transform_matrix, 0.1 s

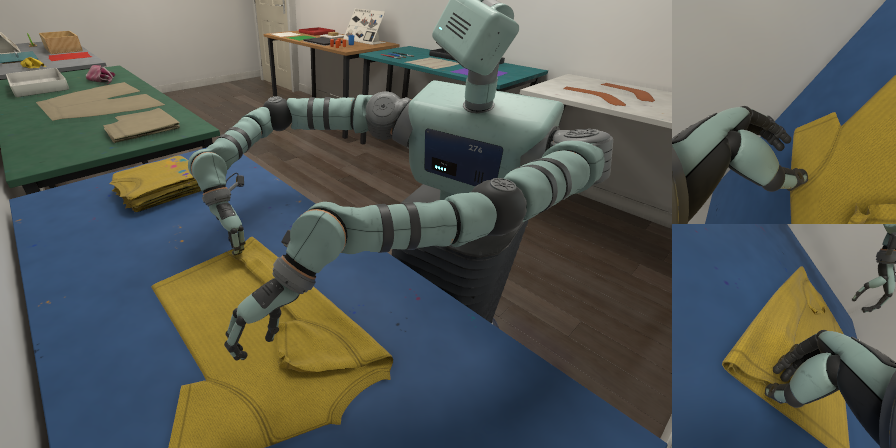R 564 -360 22, 6 -1 -100, 29 96 1, 14, tips 13 26 105, 18 53 106, 4 53 105. L 759 -47 114, 16 -3 -99, -96 21 -16, 36, tips 12 -15 105, 18 -64 105, 3 -64 105. Base. Camera 959 270 582, -64 -51 -57, -62 78 0
right matrix: -0.955 0.290 0.063 0.564 0.290 0.957 -0.006 -0.360 -0.062 0.012 -0.998 0.022; gripper: 0.014; thumb: 0.013 0.026 0.105; index: 0.018 0.053 0.106; middle: 0.004 0.053 0.105
left matrix: -0.212 -0.964 0.158 0.759 -0.977 0.210 -0.031 -0.047 -0.003 -0.161 -0.987 0.114; gripper: 0.036; thumb: 0.012 -0.015 0.105; index: 0.018 -0.064 0.105; middle: 0.003 -0.064 0.105
base: 0.000 0.000 0.000

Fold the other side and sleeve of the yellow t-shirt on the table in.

right matrix: -0.953 0.296 0.058 0.572 0.296 0.955 -0.011 -0.366 -0.058 0.007 -0.998 0.023; middle: 0.003 0.053 0.104
left matrix: -0.212 -0.966 0.151 0.760 -0.977 0.210 -0.030 -0.044 -0.003 -0.154 -0.988 0.119; thumb: 0.013 -0.014 0.104; middle: 0.004 -0.064 0.105
